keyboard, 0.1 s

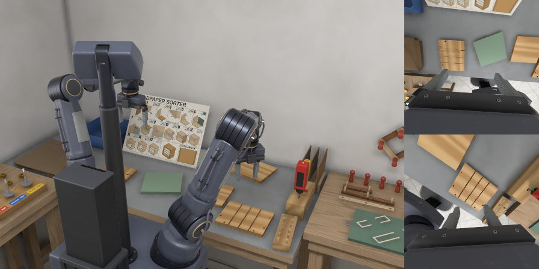R 162 816 1342, -1 100 0, 97 1 25, 56. L -289 725 1628, 0 100 0, 90 0 -43, 110. Base. Camera 1019, 0 43 90, 100 0 0

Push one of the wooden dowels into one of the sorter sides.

R> d19 f12 s17 q7 x38
